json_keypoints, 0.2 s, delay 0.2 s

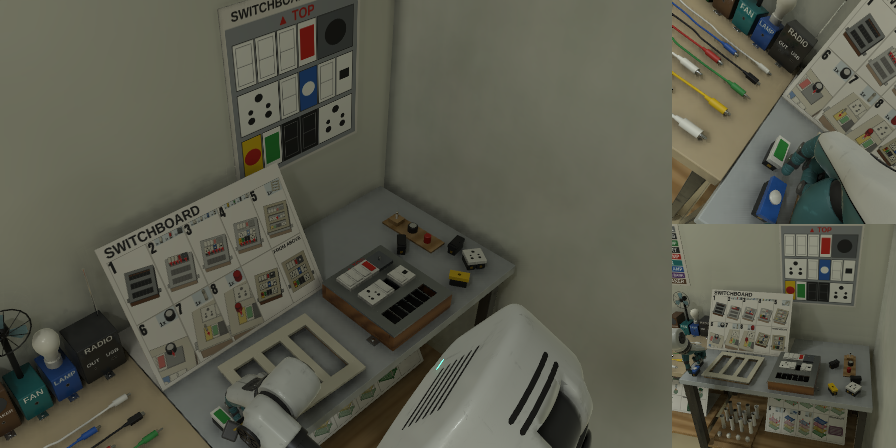R 469 -252 45, -1 0 -100, 98 -22 -1, 35, tips 15 12 124, 15 82 126, 7 44 74, -10 40 66, -21 40 59. Base. Camera -24 244 1051, 42 -66 -63, -84 -54 0
{"arm": {"points": [470.1, -252.4, 165.0, 442.4, -246.2, 45.2, 496.4, -258.5, 44.9], "thumb": [14.9, 12.3, 124.4], "index": [15.4, 81.6, 125.6], "middle": [6.7, 43.9, 73.7], "ring": [-9.7, 40.0, 65.8], "little": [-21.5, 39.5, 59.2]}, "base": [0.0, 0.0, 0.000]}

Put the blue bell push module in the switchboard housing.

{"arm": {"points": [470.1, -252.7, 153.9, 455.0, -249.3, 33.9, 483.9, -255.9, 33.8], "thumb": [16.9, 34.7, 120.4], "index": [17.1, 59.0, 121.7], "middle": [6.7, 43.9, 71.7], "ring": [-9.7, 41.0, 63.8], "little": [-21.5, 39.5, 57.2]}, "base": [0.0, 0.1, 0.000]}
